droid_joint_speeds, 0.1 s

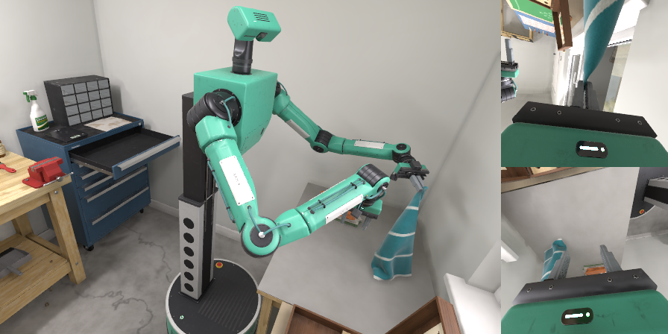R joints 48 29 -46 100 64 -101 -38, 586 -125 1181, 0 25 -97, -100 -1 0, 60. L joints 49 24 -30 66 100 -59 -64, 800 135 1254, 38 -88 -28, 92 39 1, 5. Torso joints 922. Base. Camera 496 -945 1740, -31 83 -47, 91 40 10

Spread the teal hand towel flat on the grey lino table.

[0.00, 0.00, 0.00, 0.00, 0.00, 0.00, 0.00, 0.45, -0.25, 0.09, 0.01, 0.28, -0.08, 0.10, -0.06, 1.00, 0.000, 0.000, 0.000, 0.00]
